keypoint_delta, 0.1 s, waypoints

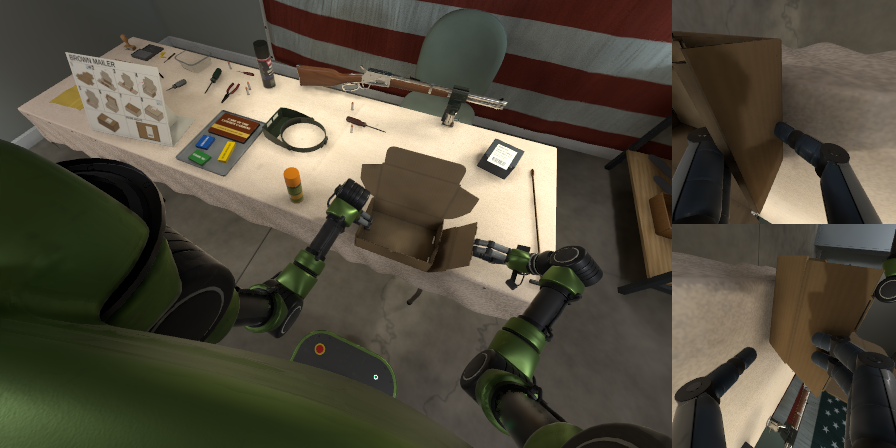R 426 736 330, -76 43 49, -51 -86 -4, 60, tips 0 -39 145, 12 38 146, -12 38 147. L 85 802 464, 44 90 6, -81 37 45, 3, tips 0 -2 142, 12 -23 144, -12 -22 146. Base. Head 24 60. Camera 1563, 0 87 50, 100 0 0

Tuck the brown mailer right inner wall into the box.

R451475519509511500500506503t500501500i500500500m500501500 L499505500505497495498500499t500486492i500518493m500521492 B500501500 E499500
